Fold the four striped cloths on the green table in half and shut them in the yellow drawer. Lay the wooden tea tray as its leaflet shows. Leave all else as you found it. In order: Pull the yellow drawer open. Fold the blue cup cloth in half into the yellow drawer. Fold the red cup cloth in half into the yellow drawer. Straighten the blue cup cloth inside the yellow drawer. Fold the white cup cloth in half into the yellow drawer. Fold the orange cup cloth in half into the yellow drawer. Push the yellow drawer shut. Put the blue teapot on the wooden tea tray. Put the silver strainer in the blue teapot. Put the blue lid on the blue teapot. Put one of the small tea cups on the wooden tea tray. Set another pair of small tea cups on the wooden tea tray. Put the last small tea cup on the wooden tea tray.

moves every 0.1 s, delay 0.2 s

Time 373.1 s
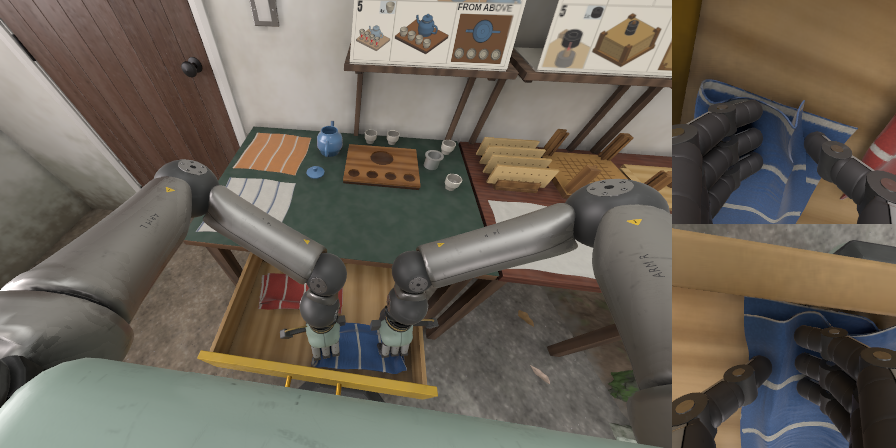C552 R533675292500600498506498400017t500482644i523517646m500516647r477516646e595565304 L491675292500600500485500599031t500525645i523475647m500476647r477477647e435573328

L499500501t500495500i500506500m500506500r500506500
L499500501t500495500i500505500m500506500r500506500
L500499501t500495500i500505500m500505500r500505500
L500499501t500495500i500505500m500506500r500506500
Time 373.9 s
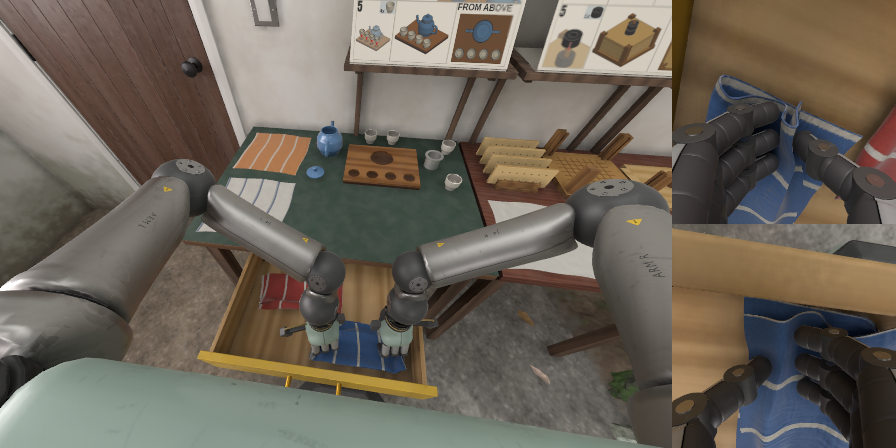C552 R533675292500600497506497400017t500481644i523517646m500516647r477516646e595565304 L490675293500600500485500599007t500514645i523488647m500490647r477491647e434573328

Lt500495500i500505500m500506500r500506500
Lt500494500i500506500m500507499r500506500
Lt500493499i500506499m500503498r500504499
Lt500498499i500506500m500503498
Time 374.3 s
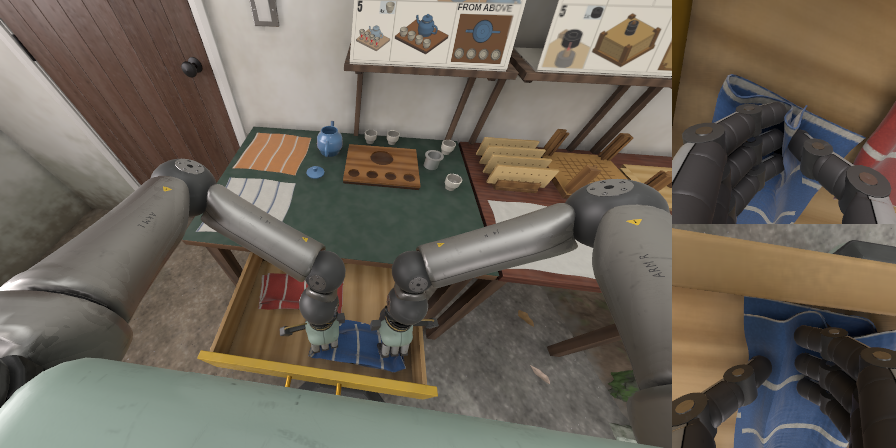C552 R533675292500600497506497400017t500481644i523517646m500516647r477516646e595565304 L490675294500600500485500599001t500512646i523493647m500493648r477497647e434573328

Lt500493497i500502499m500507497r500503498
Lt500490495i500503498m500510497r500504498
Lt500486494i500504497m500512496r500506497
hold
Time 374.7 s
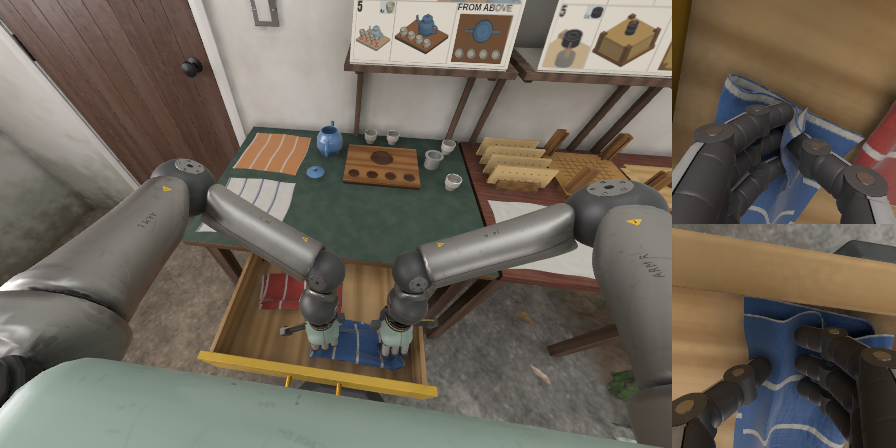C552 R533675292500600497506497400017t500481644i523517646m500516647r477516646e595565304 L490675294500600500485500599001t500511646i523498647m500492648r477500646e434573328

Lt500486494
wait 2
L500498499
L500496499t500487494
Lt500493496i500497501m500506497r500498500
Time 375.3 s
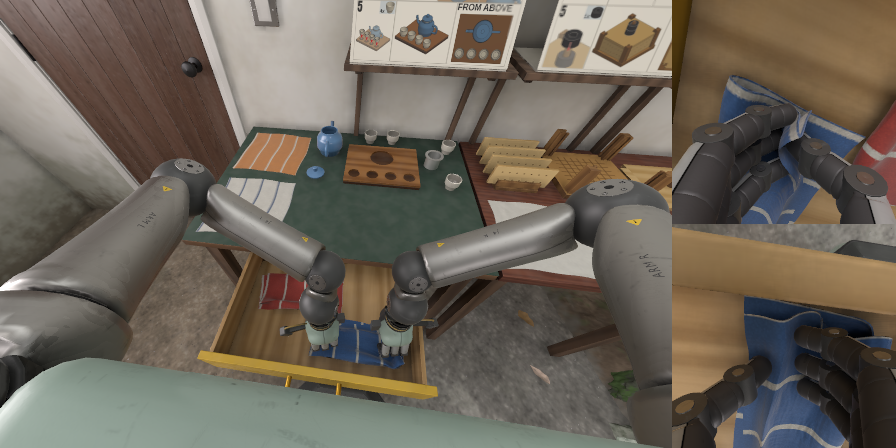C552 R533675292500600497506497400017t500481644i523517646m500516647r477516646e595565304 L490675294500600500485500599001t500510646i523500645m500492648r477501646e434573328

L500498498t500504498i500487502m500496498r500487501
Lt500511499i500481502m500489498r500483501
L500499498t500513500i500483501m500488498r500481501
L500500497
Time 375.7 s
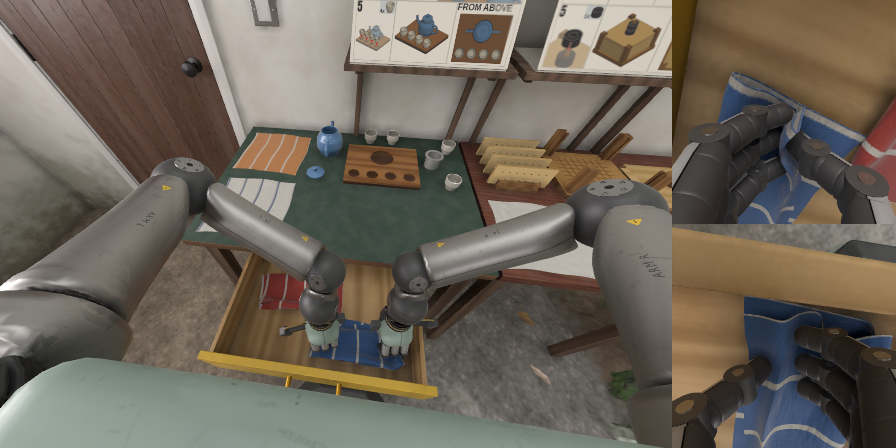C552 R533675292500600497506497400017t500481644i523517646m500516647r477516646e595565304 L490674293500600500485500599002t500510645i523494646m500490647r477496646e434572328

L500500497t500506500m500495500
L500499497t500502500
hold
L500497498
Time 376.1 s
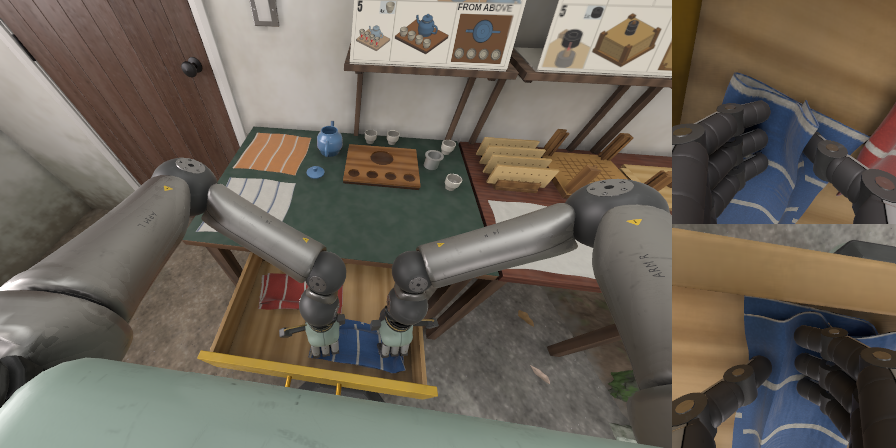C552 R533675292500600497506497400017t500481644i523517646m500516647r477516646e595565304 L490674293500600500485500599024t500522645i523480647m500480646r477481647e434573328

L500494499
L500490499
L500486500
L500484500e504481504
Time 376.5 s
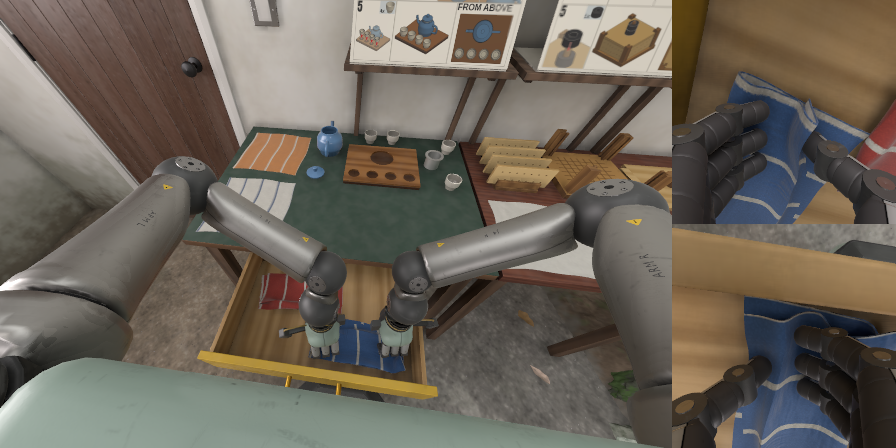C552 R533675292500600497506497400017t500481644i523517646m500516647r477516646e595565304 L491672292500600500485500599025t500522645i523480647m500480647r477480647e435572328

L499483499500499500500t500502500i500498500m500499500r500498500e505475505
L494484501500495500500t500505500i500495500m500495500r500495500e495478504
L489486503500491500500t500508500i500492500m500493500r500492500
L485490505500487500500
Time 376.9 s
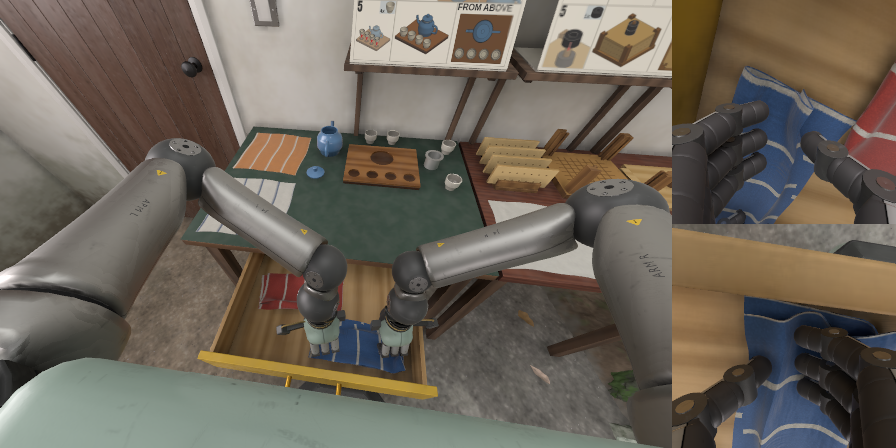C552 R533675292500600497506497400017t500481644i523517646m500516647r477516646e595565304 L490666292500600500483500599026t500523645i523479647m500479647r477479647e436565330

L484493505500486500500m500496500
L489496502500491500500t500502500
hold
hold
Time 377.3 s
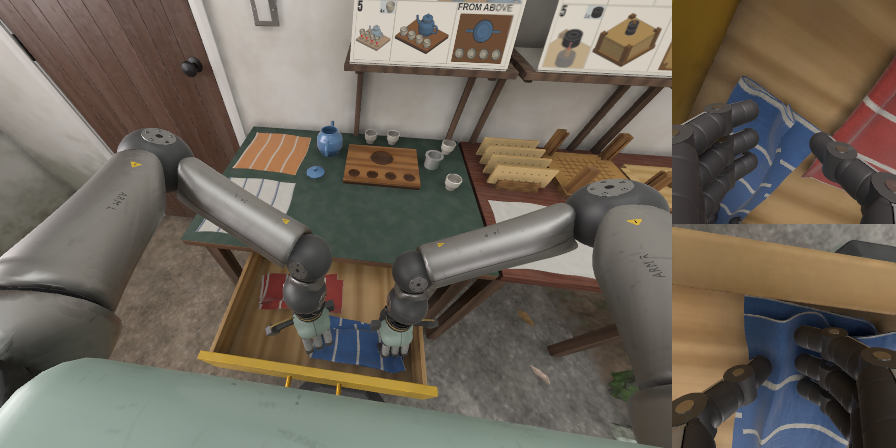C552 R534675292500600497506497400017t500481644i523517646m500516647r477516646e595565304 L484662295500600500466500594039t500529645i523472647m500473647r477472647e429560330

L501499500500500500500
hold
L498500500498498498500
L497500500497495497500
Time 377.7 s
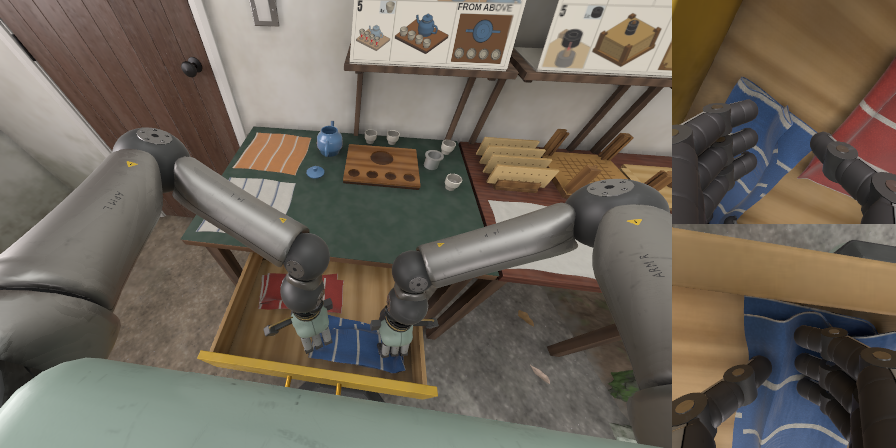C552 R533675292500600497506497400017t500481644i523517646m500516647r477516646e595565304 L484661295500600500465500594040t500530645i523472647m500472647r477472647e428560330

L496500500496494496500
L496499499495494496500
L497499500495493495500
L497500500495493495500
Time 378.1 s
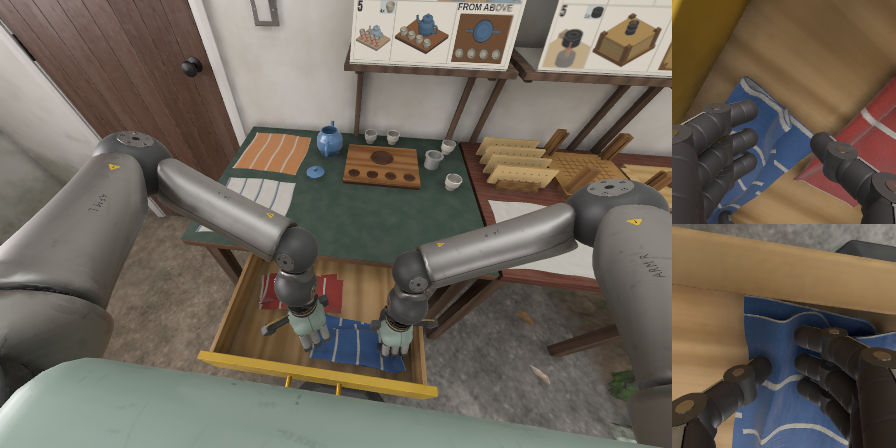C552 R533675292500600497506497400017t500481644i523517646m500516647r477516646e595565304 L483662295505600495458506591040t500530645i523472647m500472647r477472647e421561328

L496500500494492495500
L497500500494492495500
L497500500494492494500
L497500500494491494500
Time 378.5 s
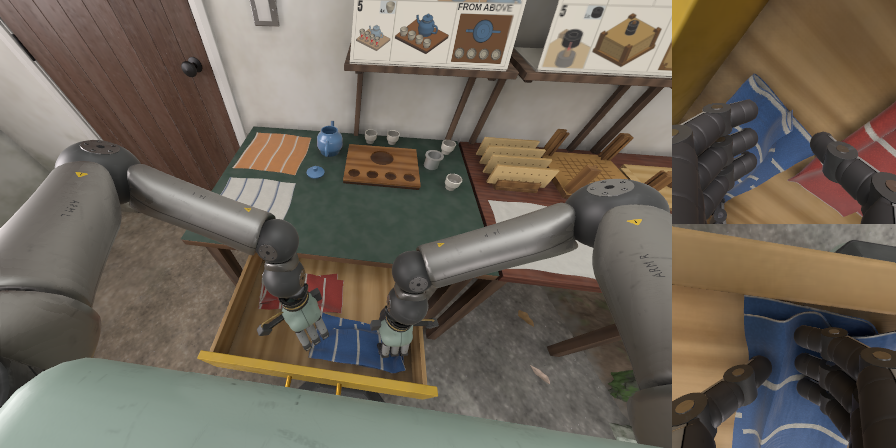C552 R533675292500600497506497400017t500481644i523517646m500516647r477516646e595565304 L481662295513598488449517584040t500530645i523472647m500472647r477472647e409562325

L497499500493490494500
L498500500493490494500
L498500500493491494500
L498500500493491493500
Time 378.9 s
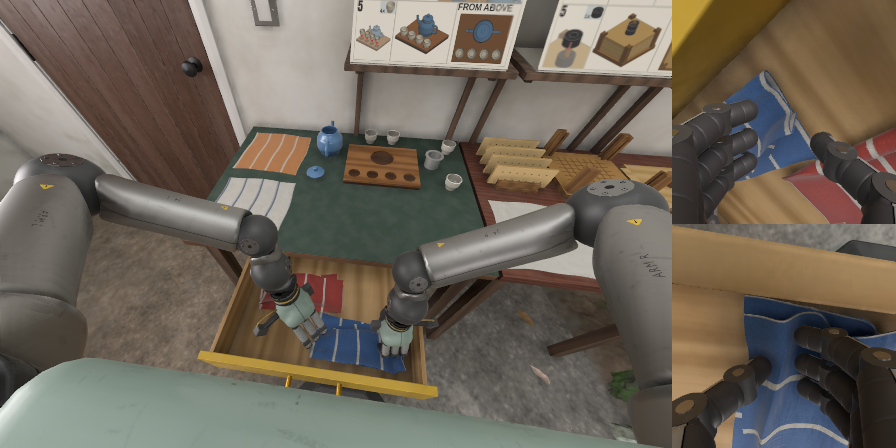C552 R534675292500600497506497400017t500481644i523517646m500516647r477516646e595565304 L481662295523595480440530574040t500530645i523472647m500472647r477472647e398564319

L498500499493490493500
L499500499493490494500e483503486
L499500499493490494500
L499501499493491494500
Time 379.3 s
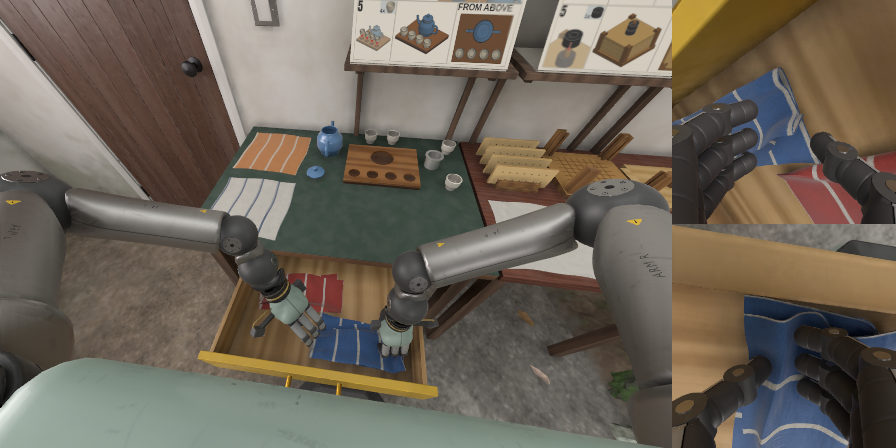C552 R534675292500600497506497400017t500481644i523517646m500516647r477516646e595565304 L480662295536590474434543561040t500530645i523472647m500472647r477472647e388566312

L499501500493491494500
L500501500493491494500
L500501499494491493500
L500503498496492492500
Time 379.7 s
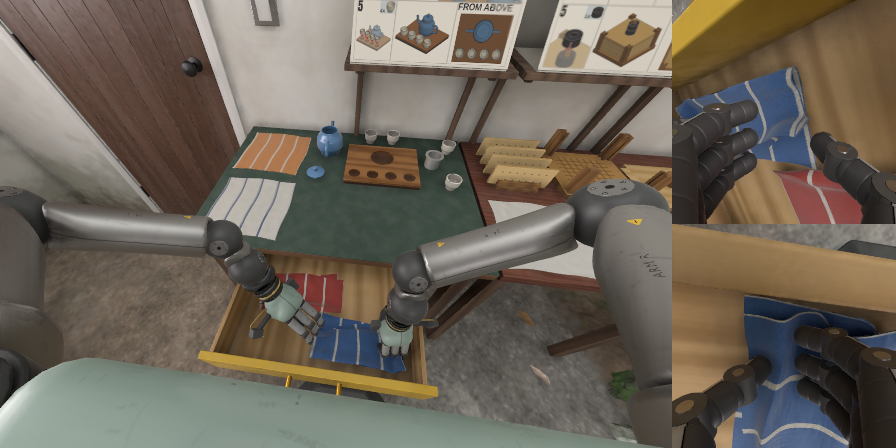C552 R534675292500600497506497400017t500481644i523517646m500516647r477516646e595565304 L480662295547583471430555546040t500530645i523472647m500472647r477472647e381567306

L501506497497493492500
L502509497497493493500
L503511497497494493500
L503511497497494493500
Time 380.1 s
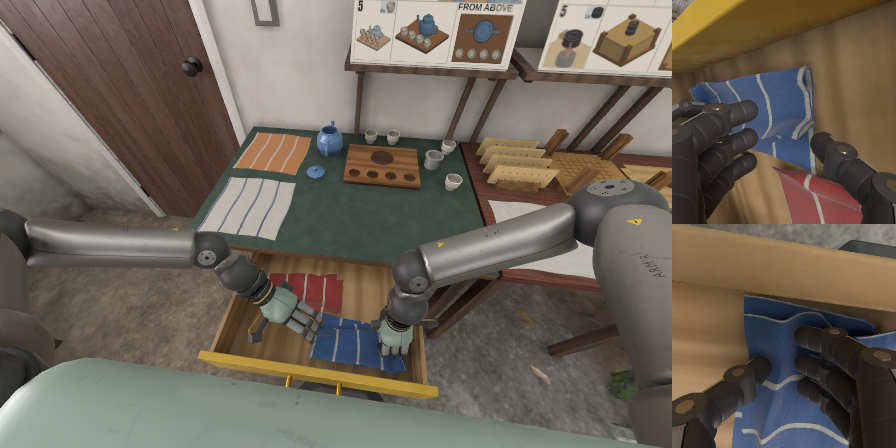C552 R534675292500600497506497400017t500481644i523517646m500516647r477516646e595565304 L481664295559575471433566534040t500530645i523472647m500472647r477472647e376570300

L503509497497495494500
L502508497498495495500
L502505498499497497500
hold
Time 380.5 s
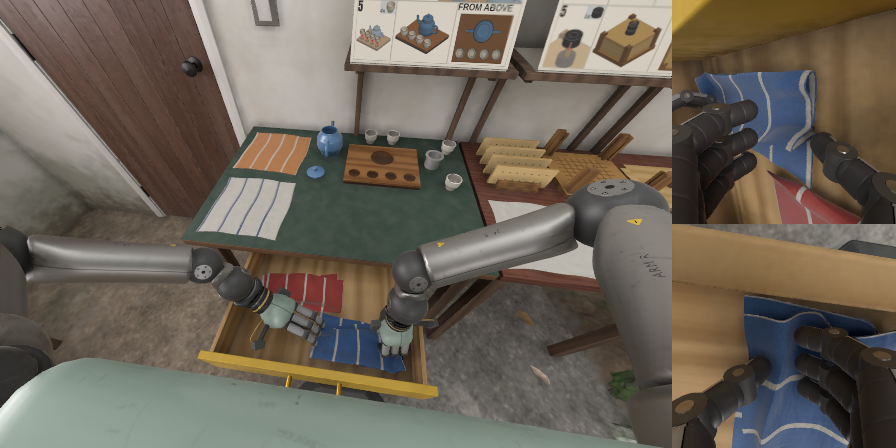C552 R534675292500600497506497400017t500481644i523517646m500516647r477516646e595565304 L482668294568568473437573525040t500530645i523472647m500472647r477472647e374574296

hold
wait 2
L500500498500501501500
L500500497501503501500
L501500496501504501500
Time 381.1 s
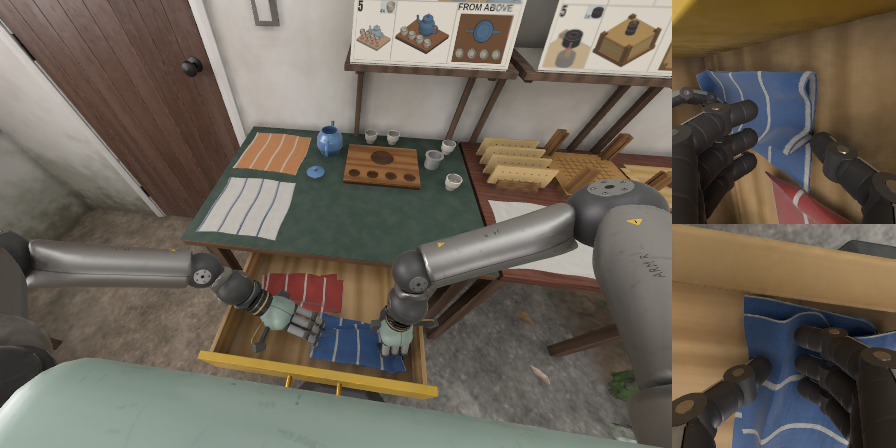C552 R534675292500600497506497400017t500481644i523517646m500516647r477516646e595565304 L482669294570567474437575523040t500530645i523472647m500472647r477472647e373575295

L502500496501504502500
L503501496501504502500e507498510
L503501496501504502500
L503501496501504502500
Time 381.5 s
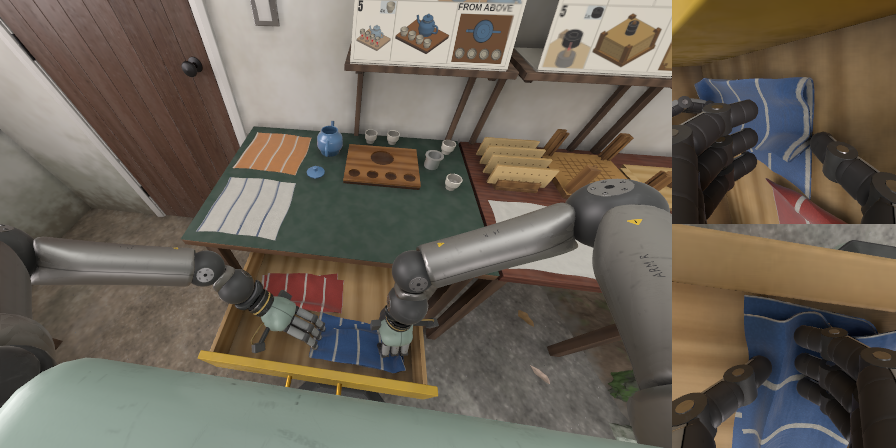C552 R534675292500600497506497400017t500481644i523517646m500516647r477516646e595565304 L482670293567568471437573527040t500530645i523472647m500472647r477472647e375575296

L504500496501504502500
L505501496
L505501497
L504501498
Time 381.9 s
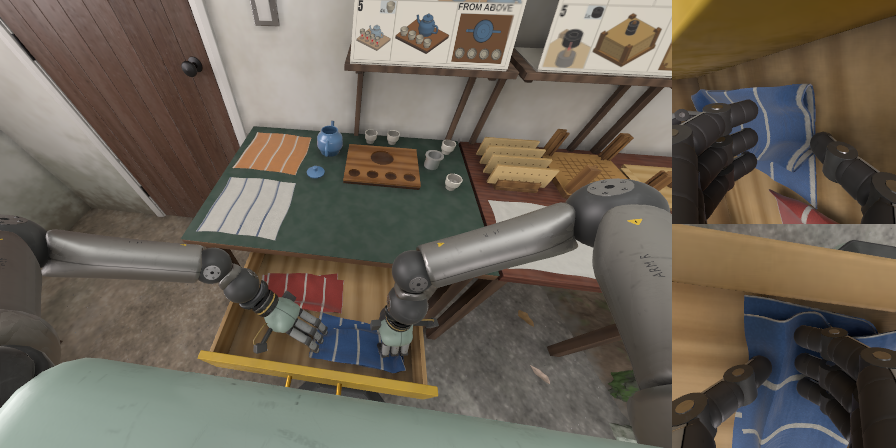C552 R534675292500600497506497400017t500481644i523517646m500516647r477516646e595565304 L483670291563571468437571532040t500530645i523472647m500472647r477472647e378575300

L504500500
L503500502
L502499504
L502499505
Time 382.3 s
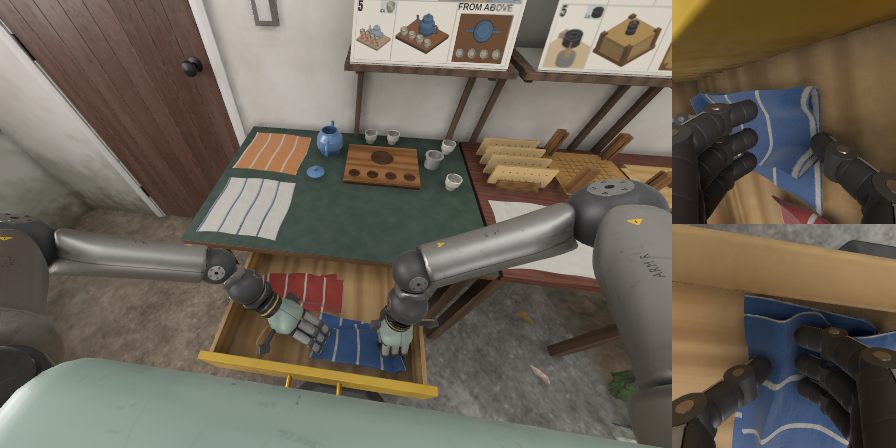C552 R534675292500600497506497400017t500481644i523517646m500516647r477516646e595565304 L485671291563571468437571532040t500530645i523472647m500472647r477472647e379576301

L502499505
L502499504
L502499504
L502499504
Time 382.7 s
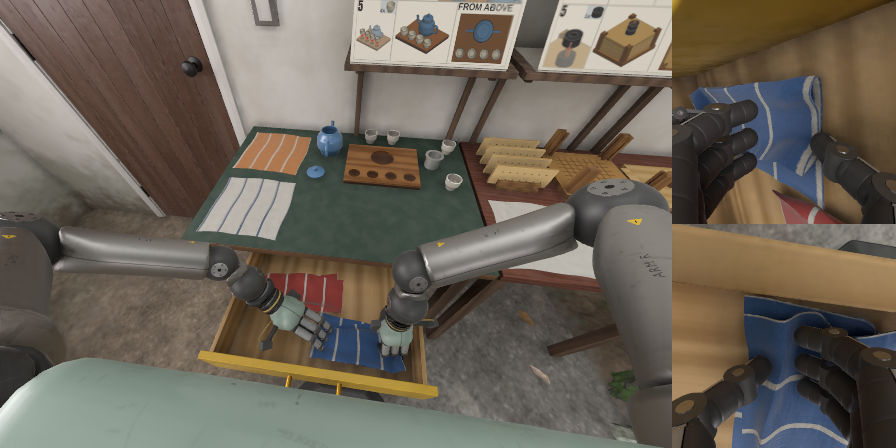C552 R534675292500600497506497400017t500481644i523517646m500516647r477516646e595565304 L486671293563571468437571532039t500529645i523472647m500472647r477472647e380576302

L503499503
L503499502
L502499502
L502499502
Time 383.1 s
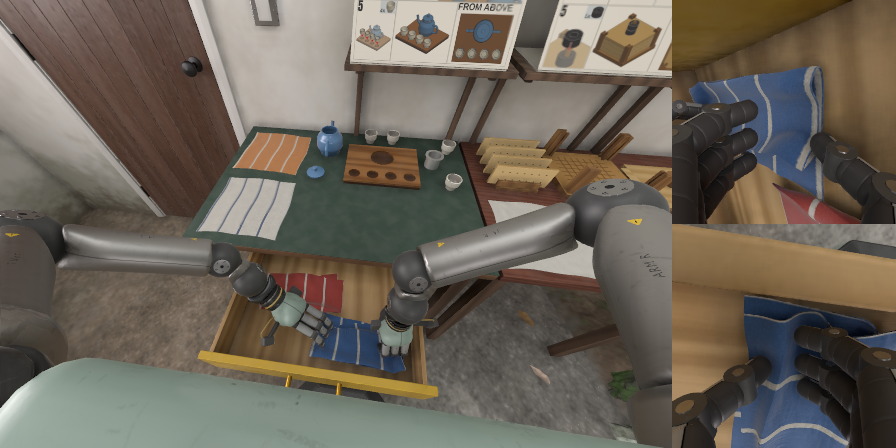C552 R534675292500600497506497400017t500481644i523517646m500516647r477516646e595565304 L487671295563571468437571532039t500529645i523472647m500472647r477472647e381576303

L502499502
L502499501
hold
hold
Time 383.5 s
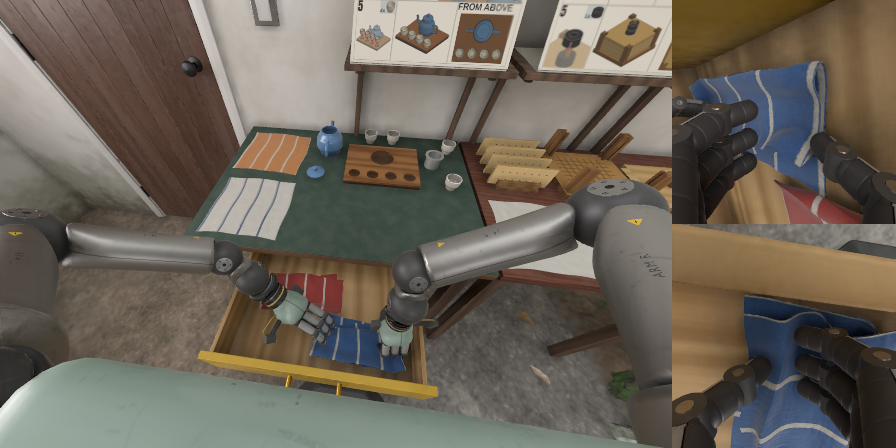C552 R534675292500600497506497400017t500481644i523517646m500516647r477516646e595565304 L488671296563571468437571532039t500529645i523472647m500472647r477472647e381576303

hold
L500500500
L500500501
L501500502500501500500
L501500503
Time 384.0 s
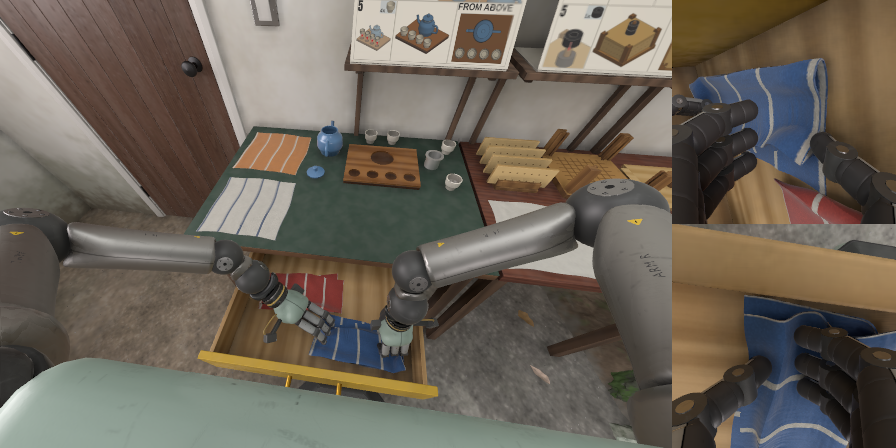C552 R534675292500600497506497400017t500481644i523517646m500516647r477516646e595565304 L488671296563571468437571532039t500529645i523472647m500472647r477472647e382576304

L501500503
L501500503
L501499503
L502499503
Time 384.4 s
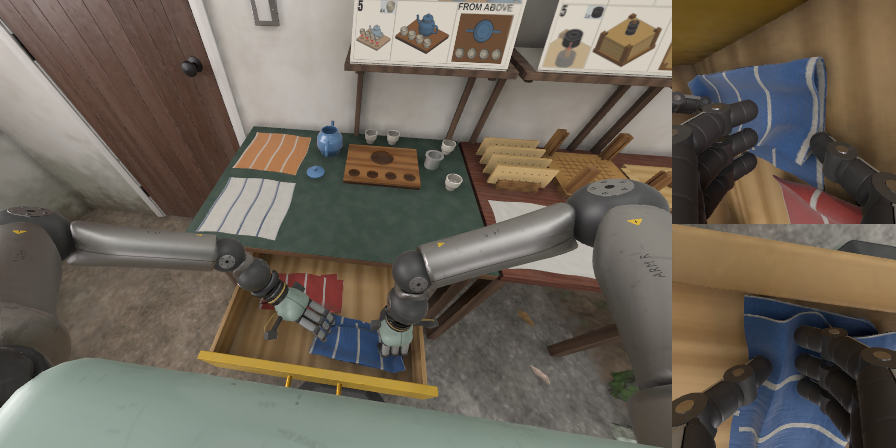C552 R534675292500600497506497400017t500481644i523517646m500516647r477516646e595565304 L488671298563571467437571533039t500529645i523472647m500472647r477472647e382576304

L502500503
L502500503
L502499502
L502499501
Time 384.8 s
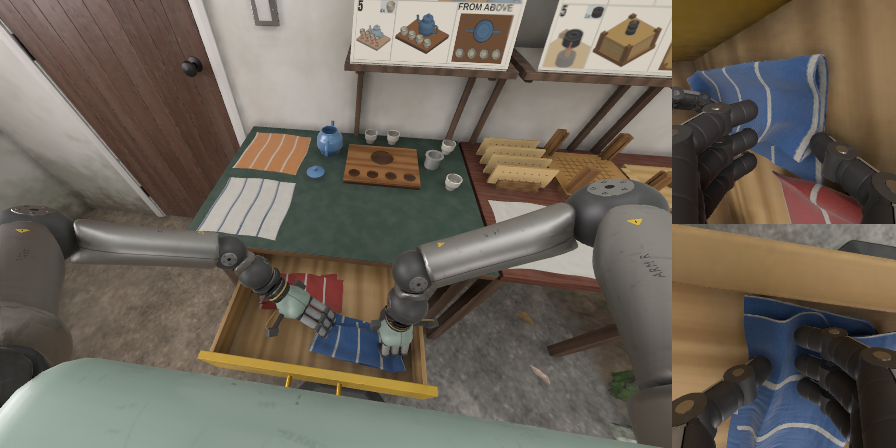C552 R534675292500600497506497400017t500481644i523517646m500516647r477516646e595565304 L488671299563571467437571533039t500529645i523472647m500472647r477472647e383576305

hold
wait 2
L500500498
L500500497
L499500496
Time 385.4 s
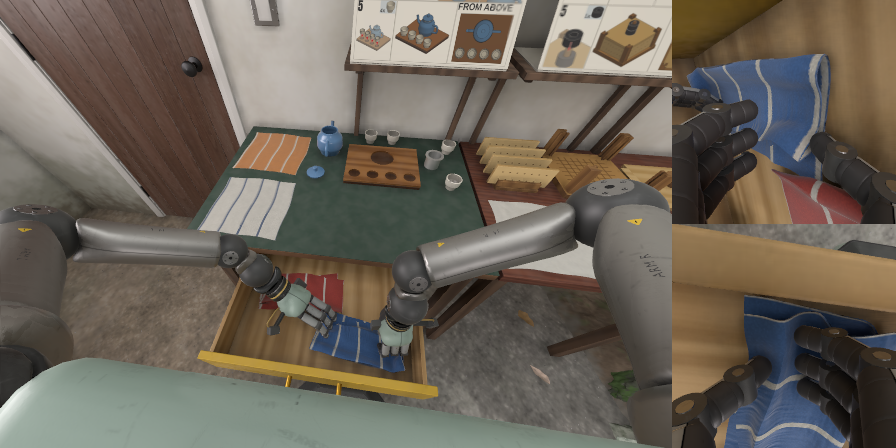C552 R534675292500600497506497400017t500481644i523517646m500516647r477516646e595565304 L489671300563571468437571533039t500529645i523472647m500472647r477472647e384576305

L499500495
L499500495
L499500495t500501500
L499500494
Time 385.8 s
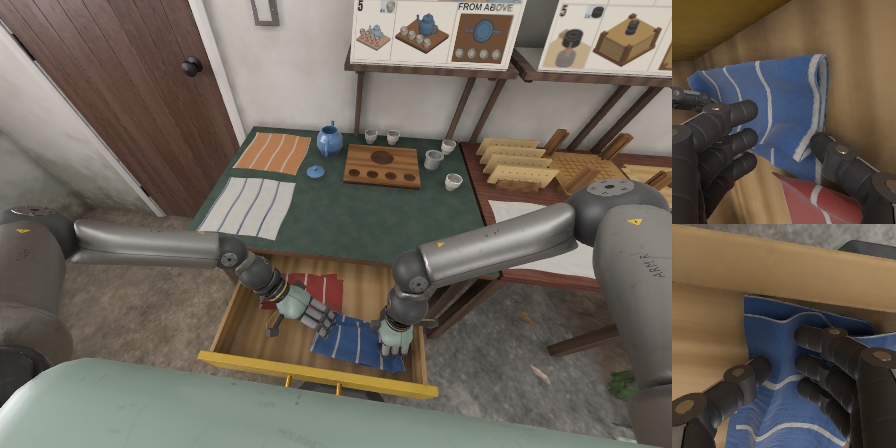C552 R534675292500600497506497400017t500481644i523517646m500516647r477516646e595565304 L489671299563571468437571533039t500529645i523472647m500472647r477472647e383577305

L499500493
L499499493t500502500
L499499493
L500499495
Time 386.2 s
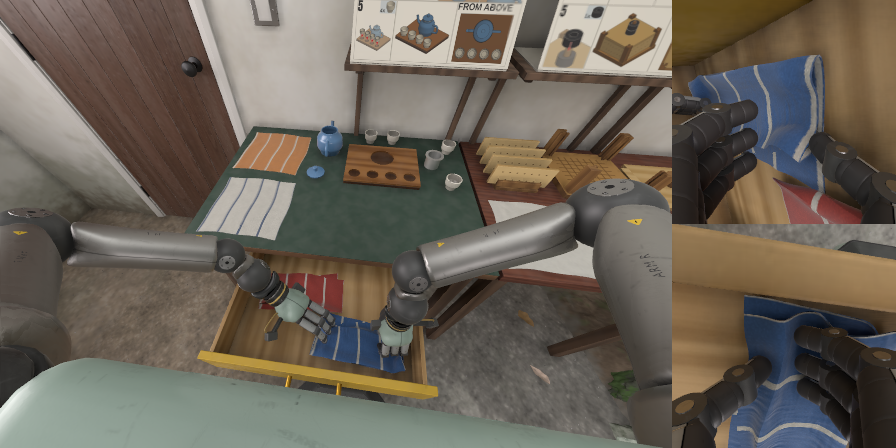C552 R534675292500600497506497400017t500481644i523517646m500516647r477516646e595565304 L488671297563571468437571533039t500529645i523472647m500472647r477472647e382577304

L501498498
L502496499
L502495500
L502494500
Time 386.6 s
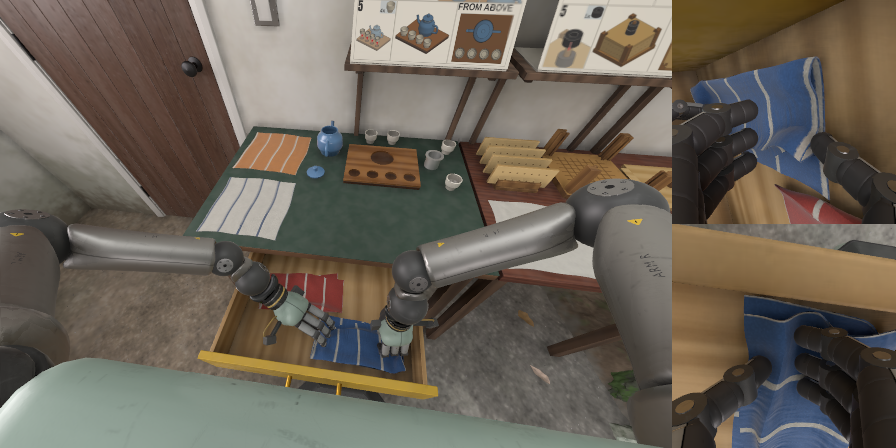C552 R534675292500600497506497400017t500481644i523517646m500516647r477516646e595565304 L488671295563571468437571533040t500530645i523472647m500472647r477472647e382577303

L502494500t500499500
L502495501
L502496501
L502495501
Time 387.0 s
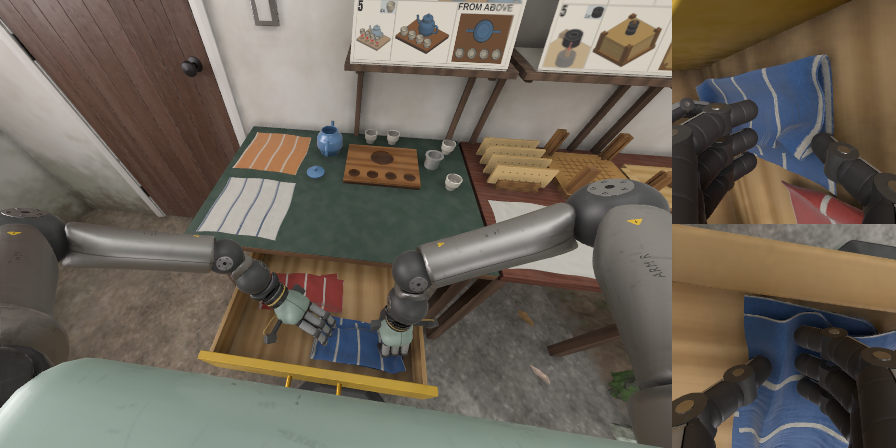C552 R534675292500600497506497400017t500481644i523517646m500516647r477516646e595565304 L488669295563571467437571533040t500530645i523472647m500472647r477472647e381576303

L501495500
L501496500
L501497500
hold
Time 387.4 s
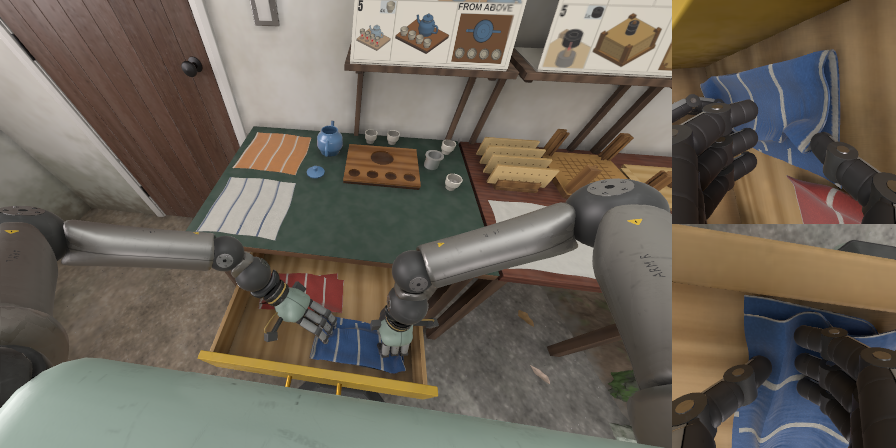C552 R534675292500600497506497400017t500481644i523517646m500516647r477516646e595565304 L489667296563571468437571533040t500529645i523472647m500472647r477472647e381575304

hold
hold
L501498499
L502497499
L502496499499500501500
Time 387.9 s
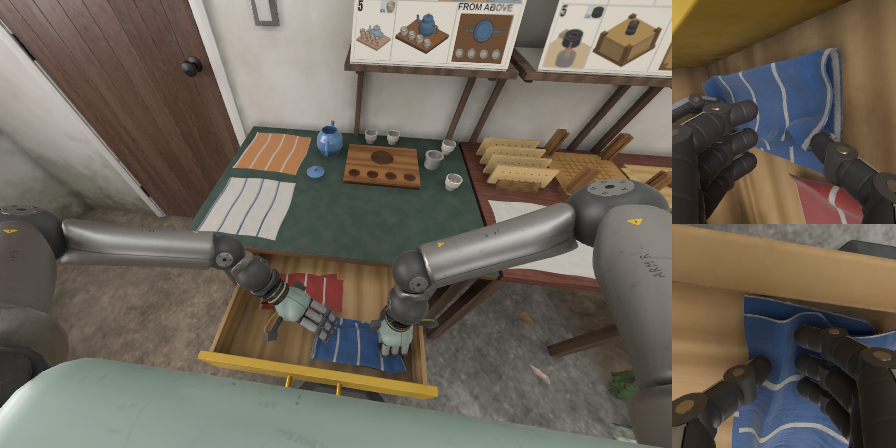C552 R534675292500600497506497400017t500481644i523517646m500516647r477516646e595565304 L489666296563571468437571533039t500529645i523472647m500472647r477472647e381575304

L502495498
L502495498500499500500
L503495499e501496502
L503495499
